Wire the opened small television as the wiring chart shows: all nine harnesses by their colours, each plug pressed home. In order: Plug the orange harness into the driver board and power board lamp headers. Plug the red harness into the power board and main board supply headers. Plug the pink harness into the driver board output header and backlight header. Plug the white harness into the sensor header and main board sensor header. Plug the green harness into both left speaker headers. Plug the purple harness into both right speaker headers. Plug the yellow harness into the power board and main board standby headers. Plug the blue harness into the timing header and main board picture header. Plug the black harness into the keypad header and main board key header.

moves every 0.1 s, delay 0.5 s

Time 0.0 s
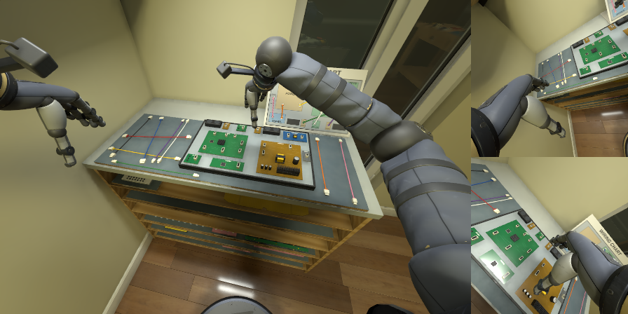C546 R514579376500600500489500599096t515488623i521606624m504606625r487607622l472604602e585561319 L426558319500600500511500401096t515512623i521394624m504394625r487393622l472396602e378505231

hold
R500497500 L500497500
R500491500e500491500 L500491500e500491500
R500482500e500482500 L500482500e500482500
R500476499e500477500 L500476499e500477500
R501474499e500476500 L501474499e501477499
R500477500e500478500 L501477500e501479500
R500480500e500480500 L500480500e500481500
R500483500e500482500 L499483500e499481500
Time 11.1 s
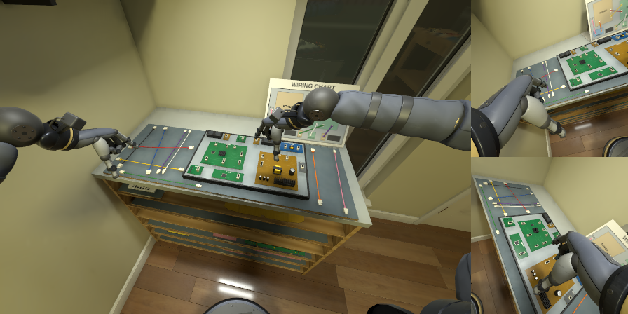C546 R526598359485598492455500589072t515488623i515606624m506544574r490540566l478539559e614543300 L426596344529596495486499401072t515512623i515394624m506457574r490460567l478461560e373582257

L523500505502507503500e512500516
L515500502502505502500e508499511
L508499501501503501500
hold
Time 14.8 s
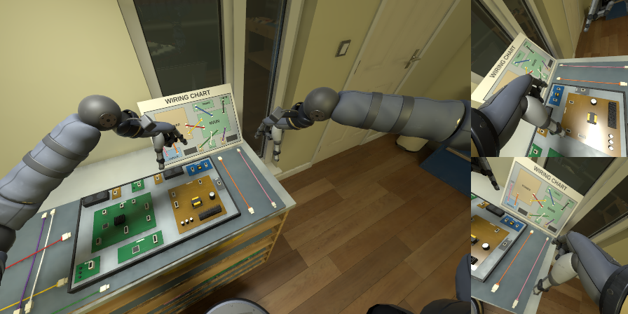C546 R526598359484598492456500590072t515488623i515606624m506544574r490540566l478539559e614543300 L453598351516598493460500409072t515512623i515394624m506457574r490460567l478461560e385584278

R499500500
hold
hold
B500500509
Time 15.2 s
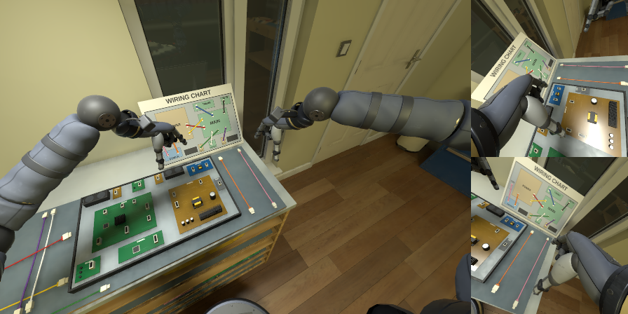C546 R526598359484598492456500590072t515488623i515606624m506544574r490540566l478539559e614543300 L452598351516598493460500409072t515512623i515394624m506457574r490460567l478461560e385584278

B500500525
L498500499 B500500543
R496499500 B500500555
L496500499 B500500560
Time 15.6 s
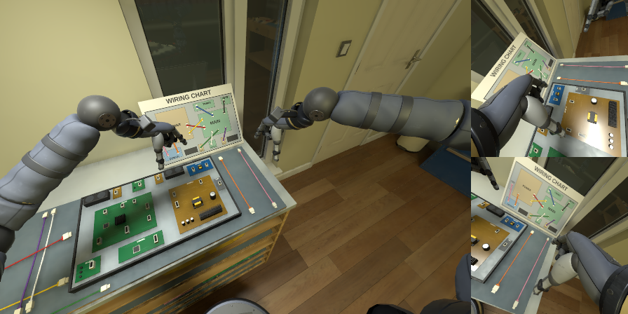C546 R526598359484598492456500590072t515488623i515606624m506544574r490540566l478539559e614543300 L452598351516598493460500409072t515512623i515394624m506457574r490460567l478461560e385584278

B500500556
B500500545
R503500499 B500500529
L503500500
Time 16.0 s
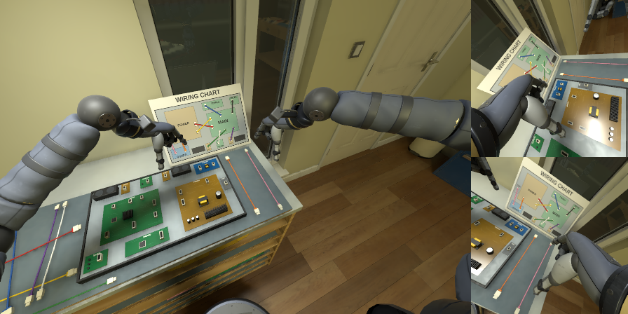C546 R526598359484598492456500590072t515488623i515606624m506544574r490540566l478539559e614543300 L452598351516598493460500409072t515512623i515394624m506457574r490460567l478461560e385583278

R503500500 L503500501
hold
hold
hold
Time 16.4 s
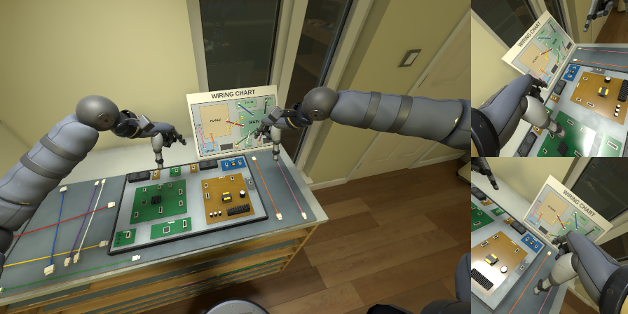C546 R526598359485599492456500590072t515488623i515606624m506544574r490540566l478539559e614543301 L452598350517598493460500409072t515512623i515394624m506457574r490460567l478461560e385583277

hold
R500500500501499499500t500505501i500495501 L502501500500499499500t500495501i500505501
R500501502503497499500t500512502i500489502 L505503500t500488502i500511502
R501505505505494498500t500513501i500487501 L508506499500497498500t500487501i500513501
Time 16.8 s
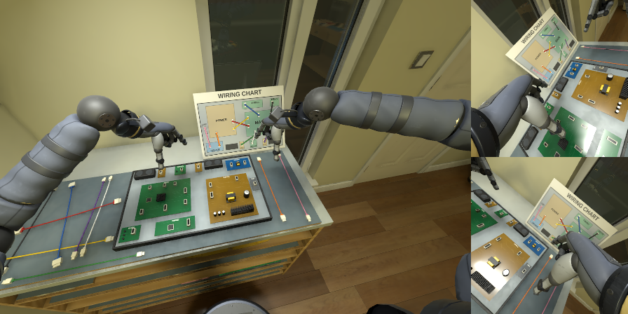C546 R526598359484598492456500590072t515488623i515606624m506544574r490540566l478539559e614543300 L452598351516598493460500409072t515512623i515394624m506457574r490460567l478461560e385584278

R501508509507491497500t500512500i500487500 L511509499500495497500t500488500i500513500
R501512515509489496500t500510500i500489500 L514512499499494496500t500490500i500511500
R501515519510487496500t500511500i500488500 L515513499499494495500t500489500i500512500
R502517521510487496500t500512500i500488500 L517513499500494495500t500488500i500512500
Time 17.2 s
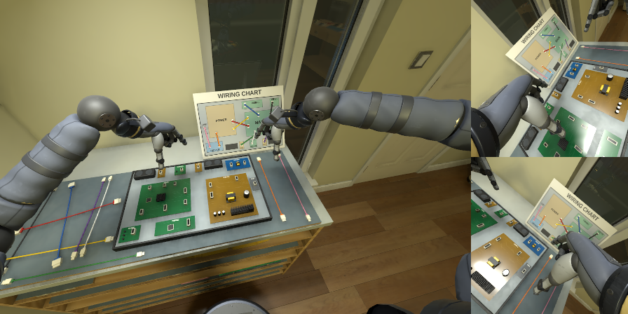C546 R526598359486599494454499589063t515494624i515599625m506544574r490540566l478539559e614543300 L453599351517598493460500408062t515506624i515401625m506457574r490460567l478461560e385584278

R502518522511487496500t500510500i500488500 L518513498500493495500t500490500i500512500
R502518522511487496500t500509500i500488500 L518514498499493495500t500491500i500505500
R502518522511487496500t500509500i500495500 L518514498499494495500t500492500i500505500
R503517522511487496500t500509500i500495500e492505507 L518514498500495496500t500500499i500505499r500499499
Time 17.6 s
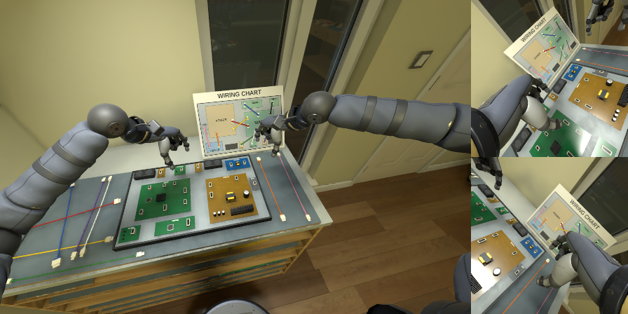C546 R527602365490600503443492582042t515507625i515585625m506544574r490540566l478539559e613546301 L458603350522597493467501406042t515493625i515415625m506457574r490460567l478461560e387588278

R502518521511487496500t500503499i500494499m500500499 L518515498500495496500t500495498i500511498m500500498r500500497l501500498
R502517520512487496500t500502500i500497500m501500500 L519515499500495496500t500499500i500501500m500499500r500500499l501500500
R502518516511487495500t500503499i500498499m501500500 L519515499500495496500t500495500i500502500m500500499l500500499
R502517511511487495500t500508499i500495499m500500498r500501498l501500499 L520515498500495496500t500500501i500496501m500500501r500500501l500500501
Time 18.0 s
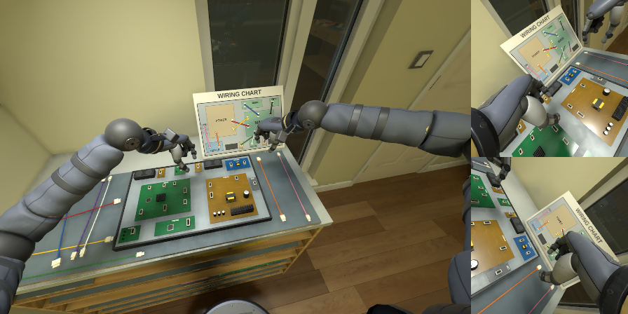C546 R528610375495598517427485566022t515520625i515570626m506544574r490540566l478539559e610550304 L466609350530595495477503403023t515480625i515427626m506457574r490460567l478461560e391594277

R502517507511487496500t500501500i500501500m499500500r500501500l501500500 L520515498499495496500t500499500i500501500
R501517505511487496500 L519514498499495496500t500501500i500498500m500500501
R501517504511487495500r500500501l500500501 L518514498500495496500
R501517504511487495500i499501500 L516513498500494496500i499498500
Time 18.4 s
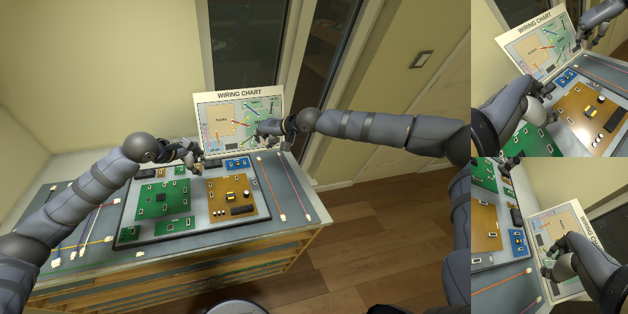C546 R529617384496595532414481548014t515526624i516565625m507543574r490540566l478539559e607554307 L475615349536593498484504401017t515477624i516433625m506456573r490460565l479461559e396600277

R501517504511487496500 L514511499500494496500
R501517504511487496500 L512509499499494496500
R501517504511486495500 L510508499499493495500
R502517504511486495500 L510509498500493495500
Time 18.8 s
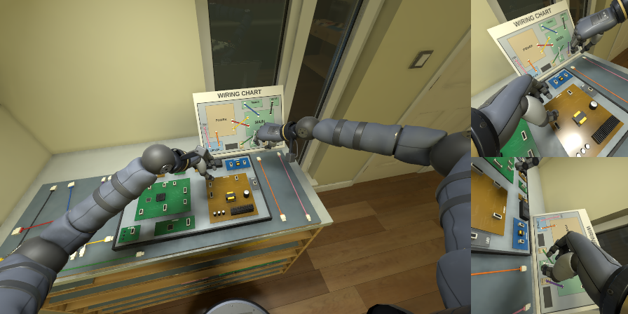C546 R529625388495589546406481527011t515528624i516565625m506543574r490541566l479539559e607562307 L483621349542591500492503400016t515476624i516432625m506457574r490460566l479461560e401606277

R502517504511487496500 L510509498500493495500
R501517505511487496500 L510508498499493495500
R501517505511487495500 L510508499499494495500
R501516504510488495500 L509508499500494496500
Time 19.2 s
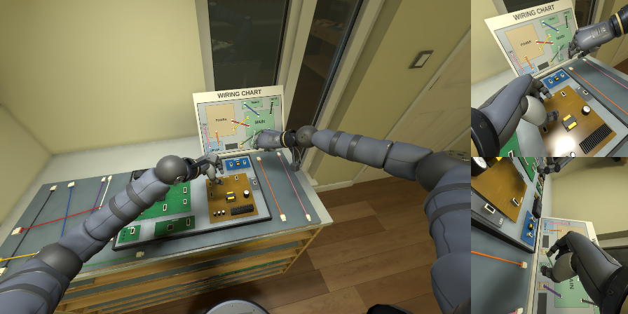C546 R529633391490580559401486502012t515527624i515566625m506544574r490540566l479539560e606574305 L490626348549587503503502400017t515476624i515431625m506456574r490460566l479461560e406611275

R501513503509490496500 L508507499500495496500
R501509503506493498500 L506504499500497497500e504503497
R500505502504495499500 L503502499500498498500
L501501500
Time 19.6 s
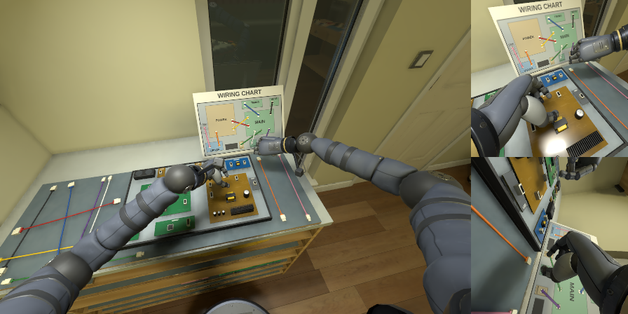C546 R530639393483572568402492483012t515527624i515566625m506544574r490540566l479539560e602585303 L494629348554584507512501401017t515476624i515431625m506456574r490460566l479461560e411616272

R500501500
hold
hold
hold
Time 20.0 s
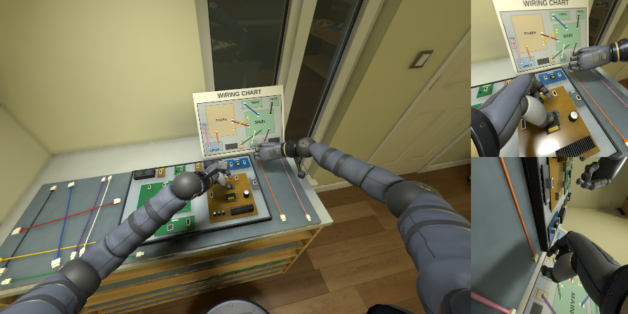C546 R530644394476564573405499469012t515527624i515566625m506544574r490540566l479539560e599591302 L497632348558581511518500402017t515476624i515431625m506456574r490460566l479461560e413619270

R498506500500500499500
R497513499
R497516499e494504501
R500513500t500504500i500497500e496503501
R500508500500501500500t500505500e497503500
Rt500505500i500496500e498503499
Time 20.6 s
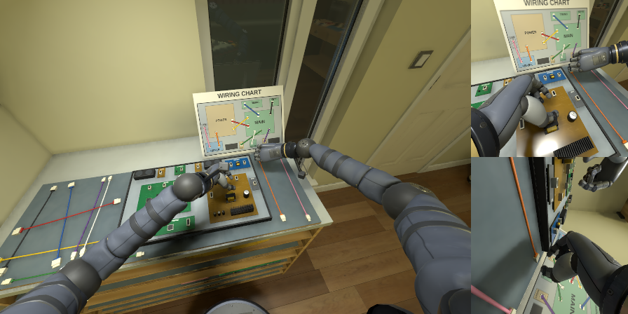C546 R530645394476564573405500469012t515527624i515566625m506544574r490540566l479539560e599591302 L498632348558581511519500402017t515476624i515431625m506456574r490460566l479461560e414619270

R500501500t500505500i500496500
Rt500505500i500496500
Rt501500500
Rt501506498i501493498r500500499l500500499
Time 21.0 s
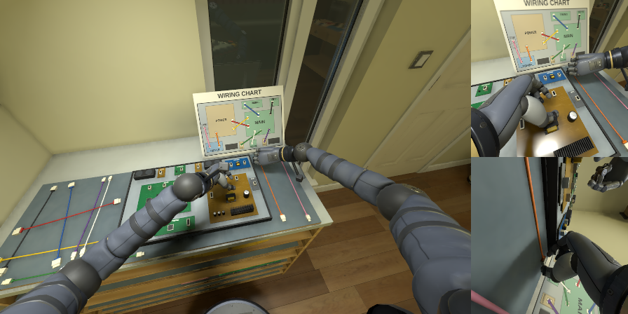C546 R529651394477564573405500469008t515530624i515564625m506543574r490540566l479539560e597593302 L498632348558581511519500402017t515476624i515431625m506456574r490460566l479461560e414619270

Rt502514495i502487495m500500497r500500497l500500498
Rt502519493i503482493l501500497
R502499499t502517494m500500497r500500497
R503496498499501500500i503482493m500500497r500500497l501501497
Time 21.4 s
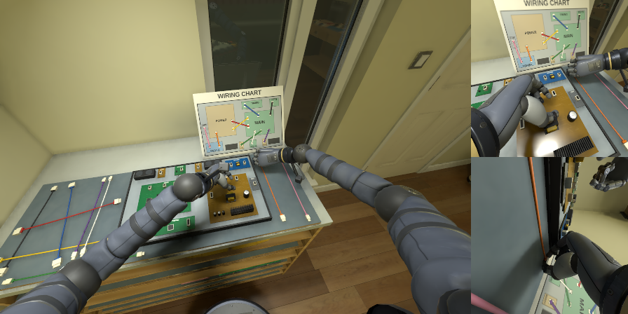C546 R529651394477564573405500469005t514533625i515562626m506543574r490540566l479539560e596594302 L498632348558581511519500402017t515476624i515431625m506456574r490460566l479461560e414619270

R503490496498503501500t502514496i503485495m500500497r500500497
R503484494498504501500t501509497i502490497m500500497r500500497l500500498
R505479492497506501500t501507498i501492498m500500497r500500497l500500498
R506474490496507502500m500500497l500500498
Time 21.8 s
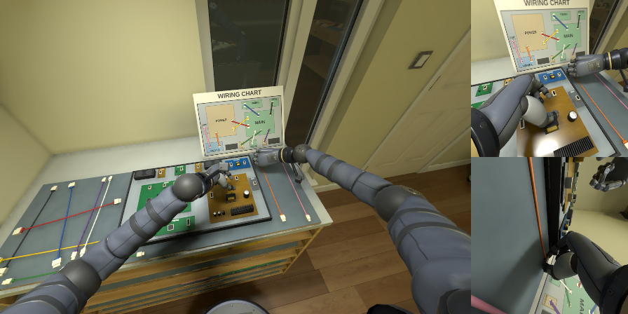C546 R529651394477564573405500469002t515535624i515561625m506544571r490540563l479539557e597594302 L498632348558581511519500402017t515476624i515431625m506456574r490460566l479461560e414619270

R508468489496509502500m500500497r500501498l500501498e524469497
R510464486495510503500m500500497e526463495
R511460482493512504500t501509497m500501498r499501498l500501499e526457493
R511458478492513504500t501511497i501489497r499501499l500501499e524453491
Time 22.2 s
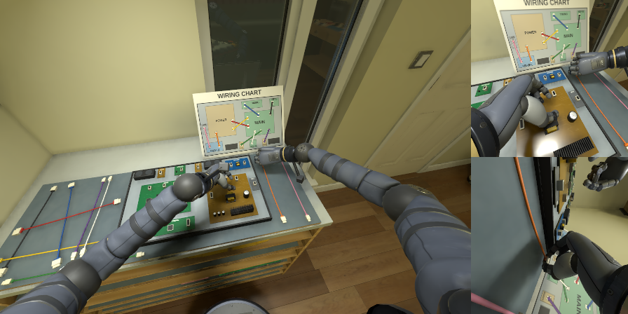C546 R531647392480566572403499474003t515534624i516561625m506544568r490540560l479540554e602589301 L497632348558581511519500402017t515476624i515431625m506456574r490460566l479461560e414619270

R512457475491514505500t501512496i502487496m500501499
R512458473490515506500t502514496i503485495r500502499
R512460471490515506500t502516495i503484494
R513462469490515506500t502518494i503483493
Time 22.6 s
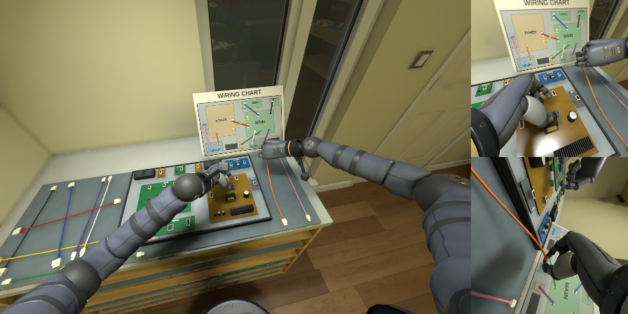C546 R535632386487570570401494488004t515534624i515561625m506544564r491541558l479541552e613573298 L498632348558581511519500402017t515476624i515431625m506456574r490460566l479461560e414619270

R513464467490515506500
R513466465489514507500
R513468464489514507500
R512470463489515507500
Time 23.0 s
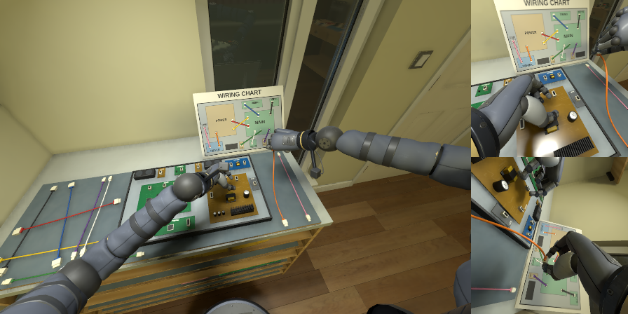C546 R540614375496578562402486511004t515534624i516561625m506545563r490543556l478541551e623558290 L498632348558581511519500402017t515476624i515431625m506456574r490460566l479461560e414619270

R511472466489515507500
R509473470489515506500
R506475476489515506500
R503476482489516506500t504518493i502484494
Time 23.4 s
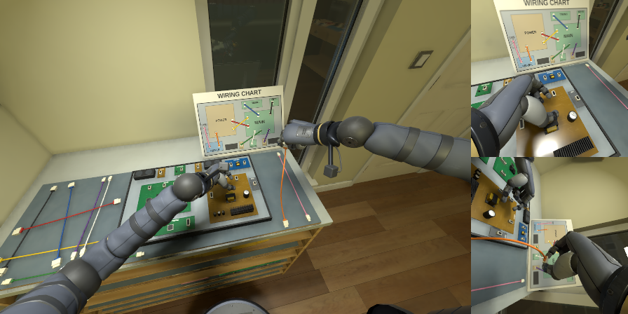C546 R547597358500587549409480537004t514534624i517560625m506545563r490543556l478541551e631554277 L498632348558581511518500402017t515476624i515431625m506456574r490460566l479461560e414619270

R500478488490516505500
R498479493491516504500
R495480499491516503500t503515495i501486495
R492482504491517503500t502509498i500492498e489486525
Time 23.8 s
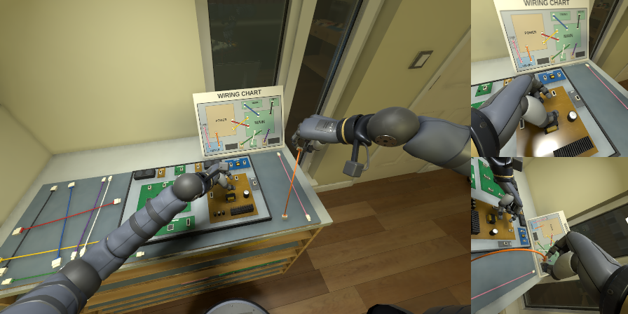C546 R551587345501593537420478557004t514534624i517560625m506545563r490543556l478541551e635552268 L497632348558581511519500402017t515476624i515431625m506456574r490460566l479461560e413619270

R490485510492517502500t502508498i500494498e486485529
R488487513492516502500i501493498e482484531
R487492513493515502500
R488496511494514501500t501508498
